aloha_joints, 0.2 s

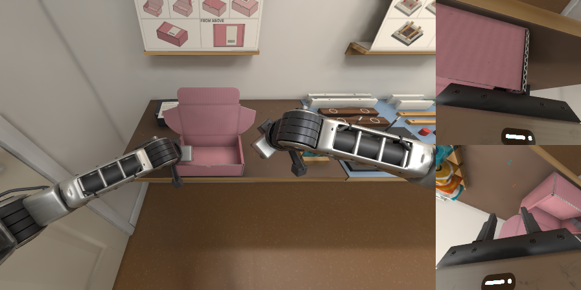R joints 60 44 -73 126 31 -88 34, 466 -138 130, 65 0 -76, -50 76 -42, 52. L joints 39 35 -63 108 15 -77 64, 502 132 23, 64 0 -77, -1 100 0, 9. Torso joints 468. Base. Head 0 47. Camera 119 0 480, 68 0 -73, 0 -100 0
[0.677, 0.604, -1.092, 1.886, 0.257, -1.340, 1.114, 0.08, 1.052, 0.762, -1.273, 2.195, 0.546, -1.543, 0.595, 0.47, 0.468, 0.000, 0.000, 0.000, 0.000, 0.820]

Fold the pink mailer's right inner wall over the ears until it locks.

[0.673, 0.605, -1.094, 1.885, 0.247, -1.333, 1.117, 0.01, 1.139, 0.945, -1.340, 2.286, 0.625, -1.450, 0.152, 0.63, 0.467, 0.000, 0.000, 0.000, -0.002, 0.819]
